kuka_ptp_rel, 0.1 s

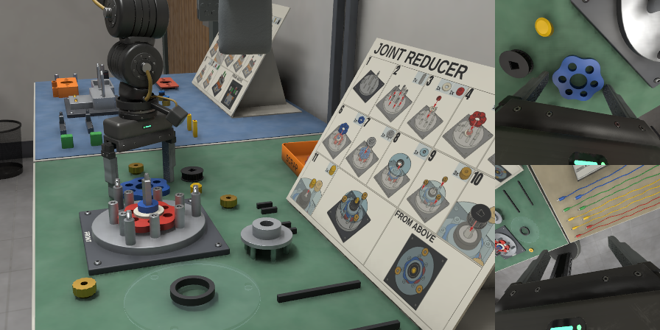R joints 143 32 -131 90 -84 42 134, 517 -350 370, 0 0 -100, 0 -100 0, 110. L joints 98 47 -122 115 -64 -6 102, 447 331 15, 0 0 -100, -81 -59 0, 104. Torso joints 746. Base. Camera 481 -652 398, 14 93 -34, 99 -15 1

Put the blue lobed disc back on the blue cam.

R: PTP_REL {A1 0.05, A2 0.06, A3 0.02, A4 0.08, A5 -0.01, A6 -0.01, A7 0.03}
L: PTP_REL {A1 0.02, A2 0.00, A3 0.01, A4 0.11, A5 -0.03, A6 -0.05, A7 0.09}
L: GRIP(65.0)
